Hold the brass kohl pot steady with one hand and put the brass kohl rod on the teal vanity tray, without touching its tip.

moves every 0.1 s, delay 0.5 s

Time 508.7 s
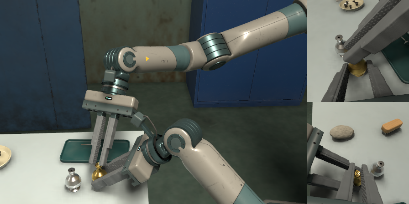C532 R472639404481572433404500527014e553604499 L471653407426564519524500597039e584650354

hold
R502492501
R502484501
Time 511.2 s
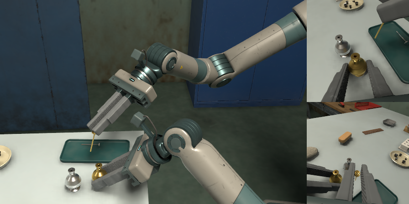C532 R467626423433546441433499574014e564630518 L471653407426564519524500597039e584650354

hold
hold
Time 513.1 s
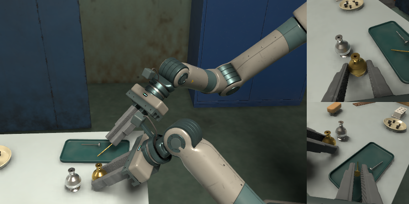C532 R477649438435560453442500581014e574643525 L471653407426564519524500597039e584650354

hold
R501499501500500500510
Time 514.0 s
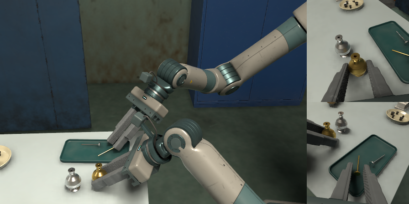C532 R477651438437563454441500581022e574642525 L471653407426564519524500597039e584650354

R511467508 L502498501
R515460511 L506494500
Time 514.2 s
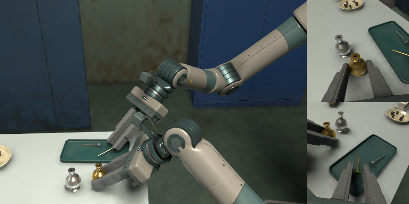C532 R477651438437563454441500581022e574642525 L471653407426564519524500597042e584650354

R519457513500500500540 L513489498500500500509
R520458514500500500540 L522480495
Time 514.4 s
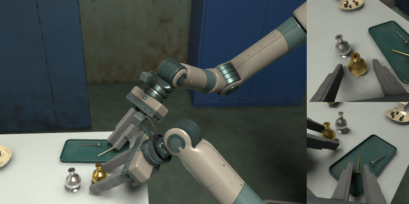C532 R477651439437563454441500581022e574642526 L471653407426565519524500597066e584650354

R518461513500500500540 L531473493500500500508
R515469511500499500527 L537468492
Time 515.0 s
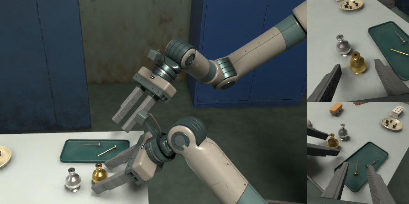C532 R484634443437563454442500581067e570637530 L476649406426564519524500597082e585649351

L509492499
hold
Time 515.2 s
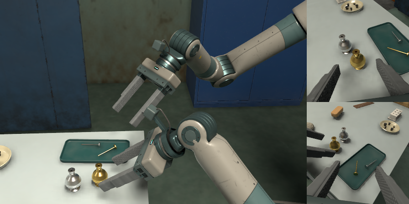C532 R486629445437563454441500581085e569636531 L482644404426564519524500597085e587648348

hold
hold
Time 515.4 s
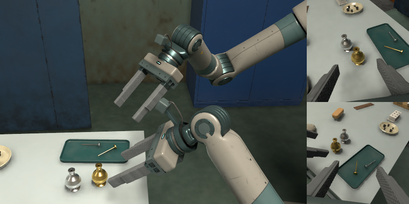C532 R487627446437563454441500581085e569636532 L486640403426564519524500597085e587648346

hold
hold
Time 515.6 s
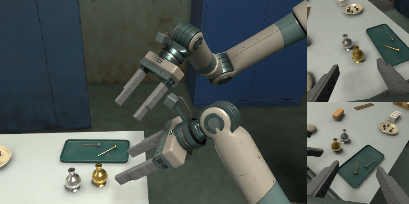C532 R487626446437563454441500581085e569635532 L490637403426564519524499597085e588647345

hold
hold
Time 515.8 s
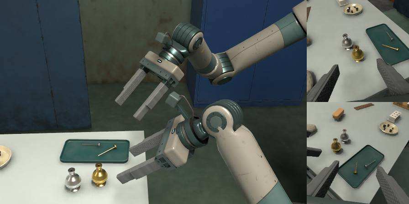C532 R487626446437563454441500581085e569635532 L490637402426564519524499597085e588646345

hold
hold
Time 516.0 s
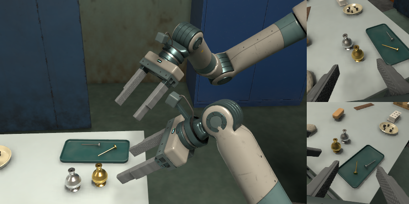C532 R487626446437563454441500581085e569635532 L490637402426564519524499597085e588646344

hold
hold
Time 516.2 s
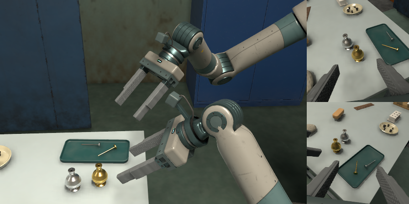C532 R487626446437563454441500581085e569635532 L490637402426564519524499597085e588646344

hold
hold
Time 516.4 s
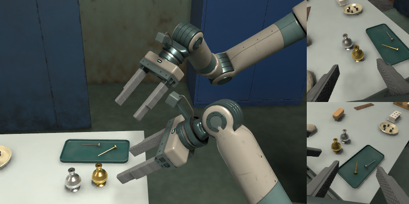C532 R487626446437563454441500581085e569635532 L490637402426565519524499597085e588646344

done
